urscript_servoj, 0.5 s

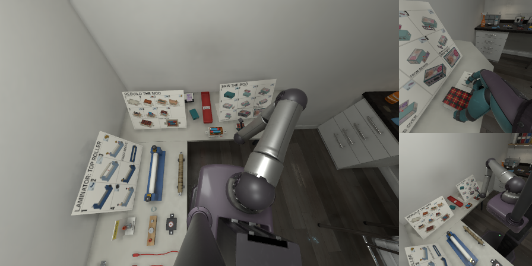R joints 21 81 15 106 22 -62 38, 542 -90 884, 58 20 -79, 32 -95 0, 52, tips 15 1 124, 15 92 125, 6 44 74, -10 40 66, -22 39 60. Torso joints 904. Base. Camera 5 163 1769, 45 7 -89, 16 -99 0
servoj([0.3694, 1.4102, 0.2621, 1.8522, 0.3888, -1.0781, 0.6581])
rq_move(118)
set_thumb([0.015, 0.001, 0.124])
set_index([0.015, 0.092, 0.125])
set_middle([0.006, 0.044, 0.074])
set_ring([-0.010, 0.040, 0.066])
set_little([-0.022, 0.039, 0.060])
set_torso([0.904])
set_base([0.000, 0.000, 0.0000])

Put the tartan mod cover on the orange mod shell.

servoj([0.3356, 1.4227, 0.2855, 1.8200, 0.5704, -1.0736, 0.6052])
rq_move(119)
set_index([0.015, 0.093, 0.125])
set_middle([0.007, 0.044, 0.075])
set_little([-0.021, 0.039, 0.059])
set_base([0.000, 0.000, 0.0001])
